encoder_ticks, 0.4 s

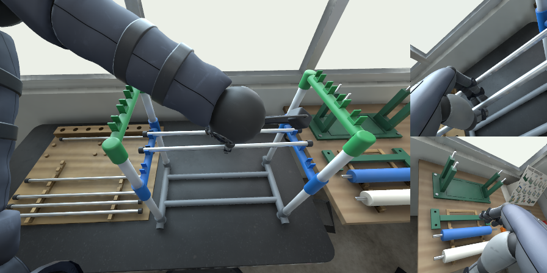R joints 101 97 -70 130 -103 96 -124, 381 -440 343, 0 0 -100, 88 -48 0, 96, tips 15 -12 123, 21 106 124, 4 106 125, -13 107 122, -28 104 102. L joints 126 10 -108 124 81 -79 121, 403 -19 266, 0 -1 -100, -99 -13 0, 7, tips 15 -36 124, 24 -57 125, 6 -57 125, -10 -43 56, -22 -42 51. Torso joints 641. Base. Head 6 49. Camera 128 7 610, 66 6 -75, 10 -100 0
3196,3153,1256,3523,874,3140,642,96,15,-12,123,21,106,124,4,106,125,-13,107,122,-28,104,102,3487,2161,824,3458,2974,1147,3426,7,15,-36,124,24,-57,125,6,-57,125,-10,-43,56,-22,-42,51,641,0,0,2048,2112,2603

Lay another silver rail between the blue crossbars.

3196,3153,1256,3523,874,3140,641,96,15,-12,123,21,106,124,4,106,125,-13,107,122,-28,104,102,3482,2159,820,3461,2967,1148,3432,0,16,-52,118,22,-49,122,6,-49,121,-11,-42,56,-21,-41,51,641,0,0,2048,2113,2602
